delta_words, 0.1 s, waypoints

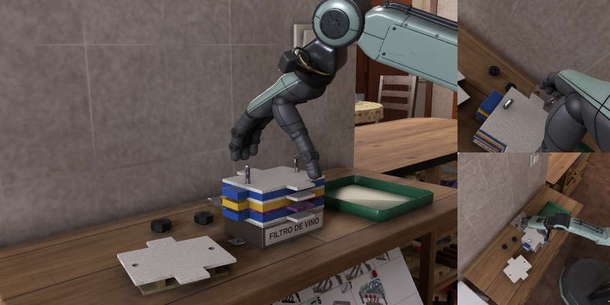R 69 173 748, 0 100 0, -62 0 79, 115, tips 18 -32 136, 27 145 135, 5 146 136, -16 147 132. Camera 286, -1 19 98, 100 3 0

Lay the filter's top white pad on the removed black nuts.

R down 22 near 1 tipaway 0t502499499i500501500m500500500r500500500
